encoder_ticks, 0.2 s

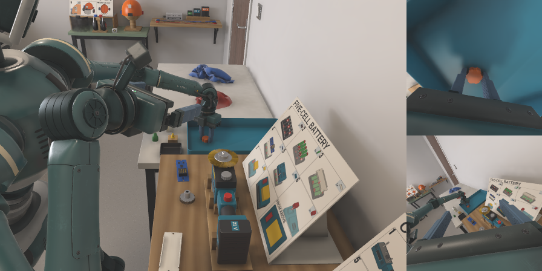R joints 53 41 -10 141 -96 74 27, 358 -85 1277, 48 84 -26, 85 -52 -12, 110. L joints 57 59 -71 54 -97 73 45, 484 531 820, 0 -1 -100, 78 -62 1, 34. Torso joints 435. Base. Camera 390 -604 1511, 6 86 -51, 100 -5 4
2652,2519,1932,3647,959,2890,2351,110,2697,2716,1243,2665,941,2876,2562,34,435,0,0,2048

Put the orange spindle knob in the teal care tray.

2654,2517,1928,3645,956,2890,2351,110,2694,2708,1242,2652,942,2870,2556,0,435,0,0,2048
